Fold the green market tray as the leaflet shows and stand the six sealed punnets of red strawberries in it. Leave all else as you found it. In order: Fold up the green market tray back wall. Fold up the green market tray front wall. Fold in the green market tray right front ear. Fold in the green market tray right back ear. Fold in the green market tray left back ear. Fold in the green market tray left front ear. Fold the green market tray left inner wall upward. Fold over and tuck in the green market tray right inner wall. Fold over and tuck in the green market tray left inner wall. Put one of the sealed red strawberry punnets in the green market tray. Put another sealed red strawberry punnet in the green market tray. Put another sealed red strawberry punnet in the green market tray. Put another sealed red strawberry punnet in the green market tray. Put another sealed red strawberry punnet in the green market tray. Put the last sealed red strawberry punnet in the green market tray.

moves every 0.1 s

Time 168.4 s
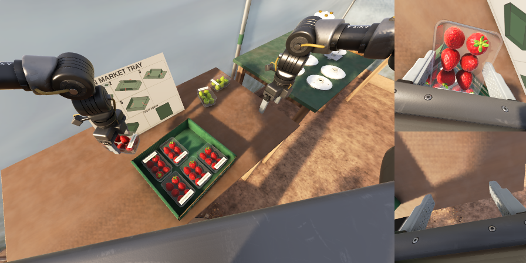C555 R579628371500600500581500559091e614537327 L432631327499600500516500599078e382537299

L561499518500518499500e553501531
L561499519500518499500e555499527
L560499519500517500500
L560499519500517500500
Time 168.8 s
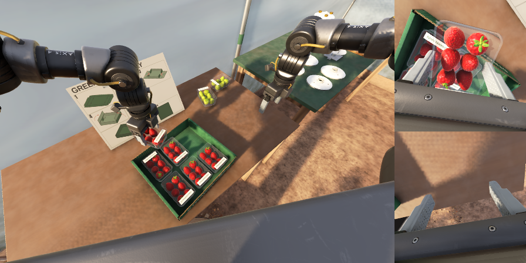C555 R579628371500600500581500559091e614537327 L458631336499600500541501591078e405537311

L560499518500518500500
L558500518501517500500
L556500517501516499500
L551503516500515499500e554501503
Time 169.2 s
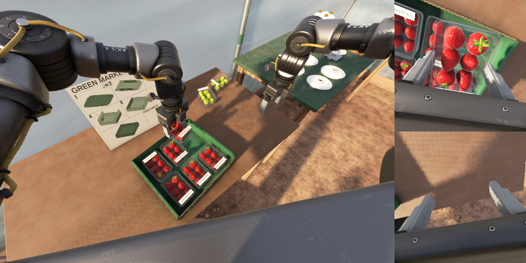C555 R579628372500600500581500559091e614537327 L482631343500600500562500578078e430538316

L542508514500513500500
L527516509501508500500
L513522504501504500500
L503516502
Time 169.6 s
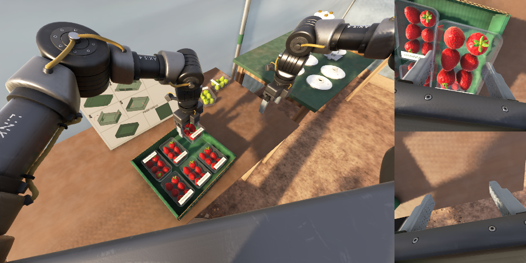C555 R579628371500600500581500559091e613537327 L492638347499600500570501571078e445542316

hold
hold
hold
L499513499500500499500
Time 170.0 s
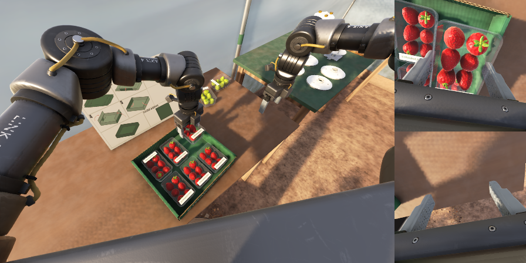C555 R579628372500600500581500559091e614537327 L492639347499600500570500571078e446544317

L498527500
L498535500
L500532501
L500528499
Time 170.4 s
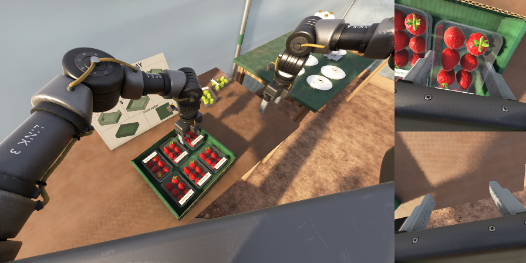C555 R579628371500600500581500559091e614537327 L492653347500600500570500571078e447553316

L500521499
L500513500
L500508500500500500505
hold
